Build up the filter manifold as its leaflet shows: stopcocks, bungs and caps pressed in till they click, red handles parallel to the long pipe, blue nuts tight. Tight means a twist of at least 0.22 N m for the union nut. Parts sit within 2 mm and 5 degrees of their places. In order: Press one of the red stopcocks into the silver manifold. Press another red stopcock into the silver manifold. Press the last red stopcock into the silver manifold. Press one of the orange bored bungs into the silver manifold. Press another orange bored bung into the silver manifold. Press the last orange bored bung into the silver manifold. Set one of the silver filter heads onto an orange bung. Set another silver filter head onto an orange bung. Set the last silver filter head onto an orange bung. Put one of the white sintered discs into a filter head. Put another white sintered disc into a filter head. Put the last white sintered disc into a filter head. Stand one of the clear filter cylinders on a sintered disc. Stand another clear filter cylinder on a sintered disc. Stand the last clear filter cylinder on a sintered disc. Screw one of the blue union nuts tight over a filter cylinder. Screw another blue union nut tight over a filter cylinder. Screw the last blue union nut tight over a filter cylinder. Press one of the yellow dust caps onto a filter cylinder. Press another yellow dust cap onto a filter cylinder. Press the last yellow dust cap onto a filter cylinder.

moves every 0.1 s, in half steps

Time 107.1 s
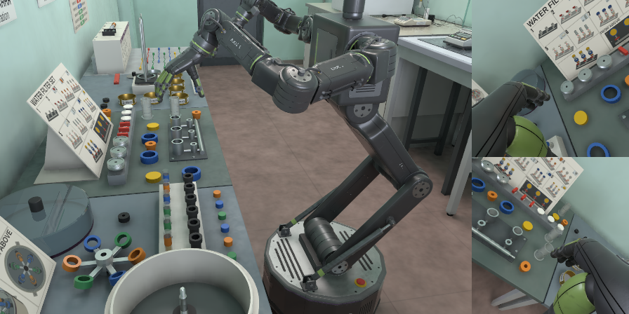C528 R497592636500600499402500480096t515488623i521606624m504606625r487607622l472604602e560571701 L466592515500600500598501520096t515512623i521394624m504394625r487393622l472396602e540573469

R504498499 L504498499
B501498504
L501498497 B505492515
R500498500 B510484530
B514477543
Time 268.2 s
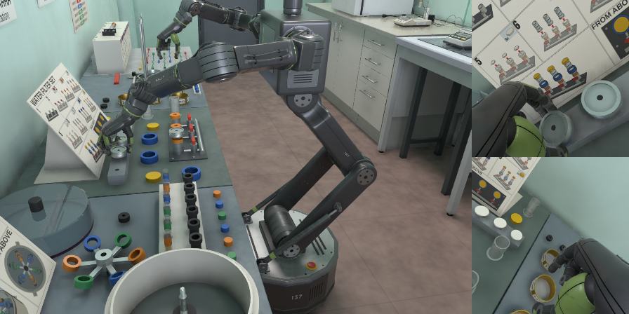C528 R433601662500600499402500482031t515515624i515579626m506544574r490540566l479539559e508572721 L411642527500600500598500518046t515484624i524423626m507423625r490459566l479461559e494564492

L502494499t502478496i499511498m499512497
L502474499r500500497
L503452501t502478495i499513498m500512497r500500497l501499498e504470499
L512440511500502500500l501499498e506460498
L526438527500506500500r500500497l501499498
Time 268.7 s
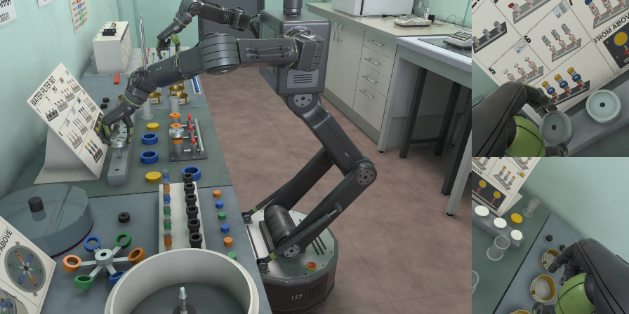C528 R433601662500600499402500482031t515515624i515579626m506544574r490540566l479539559e508572721 L411634528499600500598501518044t515482624i524423626m506424625r490459562l479460555e496558491

L543456553500508500500r500500497l500500498
L558474571499510498500
L563484578499512498500r500499497l500500498
L563484578502512499500e494484513
L566484581502512499500e491480518
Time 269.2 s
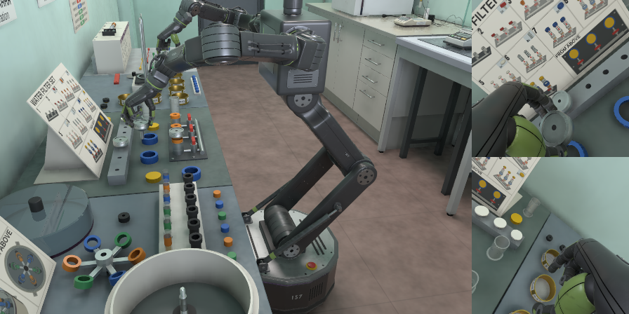C528 R433601662500600499402500482031t515515624i515579626m506544574r490540566l479539559e508572721 L428626549500600500600500507044t515483624i524424626m507425625r490459558l479460552e496552492

L565484579500512500500r499499498l500499499e487482524
L565484577500512500500e486484526
L565484577501514497500
L562484576499512498500
L558486569500510500500
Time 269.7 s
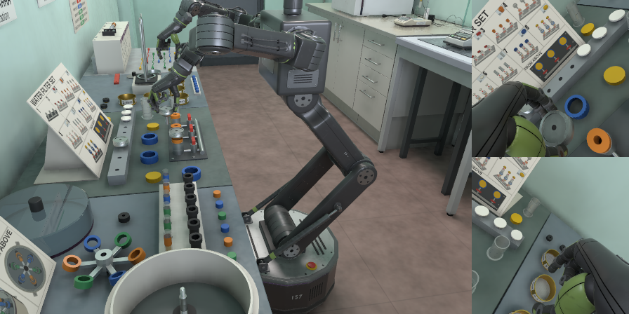C528 R433601662500600499402500482031t515515624i515579626m506544574r490540566l479539559e508572721 L445622571500600499600500495044t515483624i524424626m507425625r490458556l478459551e492548499

L543498551502508499500
L527510529502506499500
L513508513
L505502502
hold
hold
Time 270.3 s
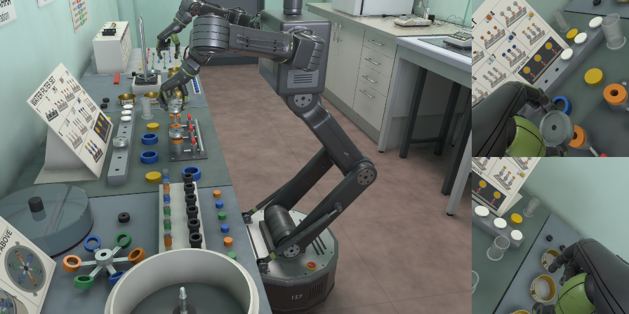C528 R433601661500600499402500482031t515515624i515579626m506544574r490540566l479539559e508572721 L450624577500600500600500492044t515483624i524424626m507425625r490458556l478459551e489549504

L501508497e498500505
L501520496
L503524497501500502500
L503520497
L503512497
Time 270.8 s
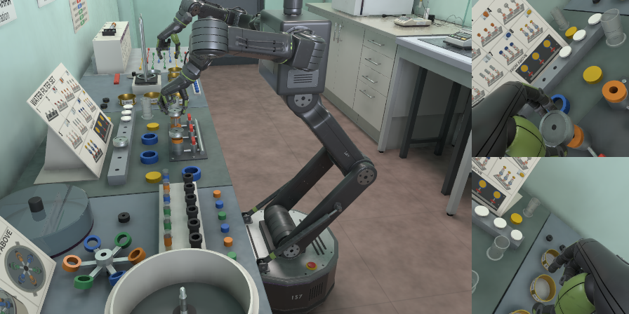C528 R434600662500600499402500482031t515515624i515579626m506544574r490540566l479539559e508572721 L450629577499600500600501492043t515483624i524424626m506425625r490458556l478459551e489551504

hold
L502498499
hold
L502500499
L501510497
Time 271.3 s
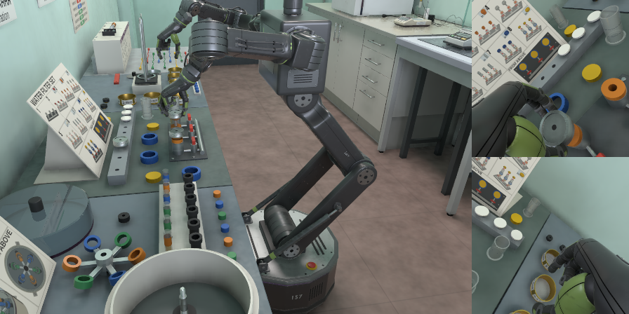C528 R433601662500600499402500482031t515515624i515579626m506544574r490540566l479539559e508572721 L450630577499600500600501492043t515483624i524424626m506425625r490458556l478459551e488552504

L501522497
L502526499
L504522499
L503512497
hold
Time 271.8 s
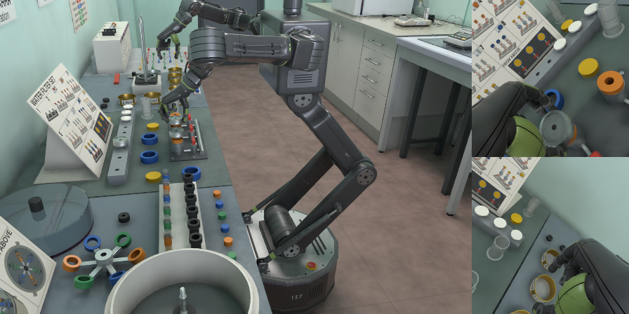C528 R433601662500600499402500482031t515515624i515579626m506544574r490540566l479539559e508572721 L450636577499600500600501492043t515483624i524424626m506425625r490458556l478459551e487557505

hold
hold
L502500499t502483497i498510498m500507498r500499500
Lt501494500i499503500m500503500
Lt500501500i500499500m500499500r500501500
Lt500503500i500497500m500497500r500501500
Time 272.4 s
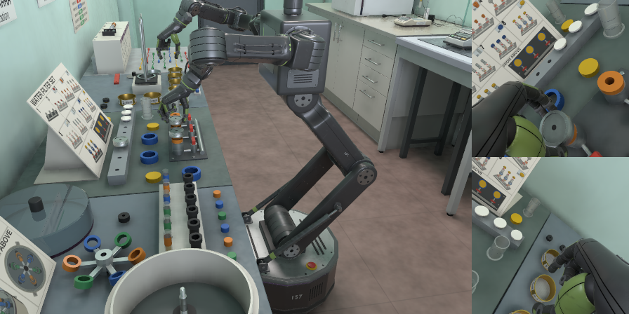C528 R433601662500600499402500482031t515515624i515579626m506544574r490540566l479539559e508572721 L450636577499600500600501492046t515485624i524422626m506424625r490458556l478459551e487557505

Lt500505500i500495500m500495500
Lt500509500i500491500m500490500r500501502l500501501
Lt500506500i500493500m500492500r500501506l501502506
Li500497500m500495500
Lm500499500l500501503
